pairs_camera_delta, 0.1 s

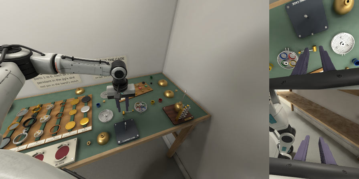R 212 496 434, -78 7 63, 49 -56 67, 30. L -66 113 551, -1 74 67, -99 9 -12, 32. Base. Camera 1361, 0 -77 -64

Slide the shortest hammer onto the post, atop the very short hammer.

R: position x=+0 y=+0 z=+0 | L: position x=+0 y=+14 z=+12 rotation rx=+0.3 ry=+0.2 rz=-0.2
